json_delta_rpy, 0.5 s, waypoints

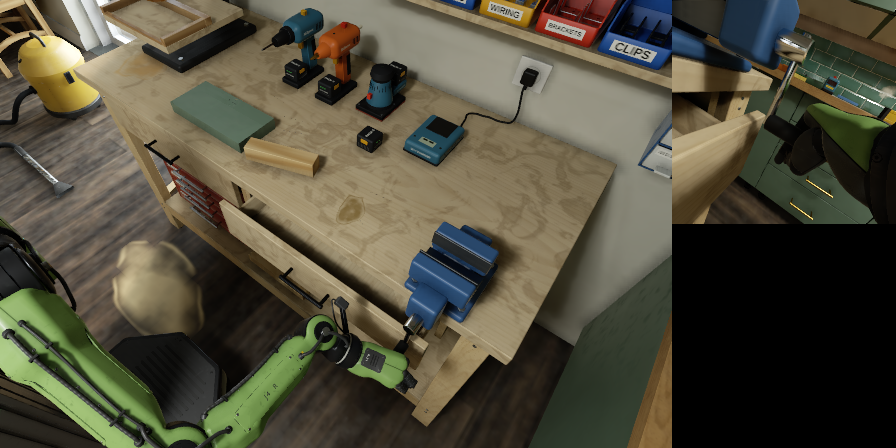R 444 -644 800, 27 -33 -90, 18 -91 38, 0, tips 8 50 118, 19 39 121, 1 55 126, -13 47 122. Camera 163 -702 1651, 47 38 -80, 63 -78 -1

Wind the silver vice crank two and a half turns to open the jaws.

{"arm": {"position": {"x": -13.2, "y": 5.9, "z": 6.8}, "rotation": {"roll": -1.3, "pitch": -0.1, "yaw": 0.0}, "grip": 0.29, "thumb": {"thumb_x": -1.0, "thumb_y": -35.8, "thumb_z": 5.4}, "index": {"index_x": 6.5, "index_y": 40.0, "index_z": 8.3}, "middle": {"middle_x": 0.9, "middle_y": 26.0, "middle_z": 2.1}, "ring": {"ring_x": -2.0, "ring_y": 33.1, "ring_z": 3.0}}}
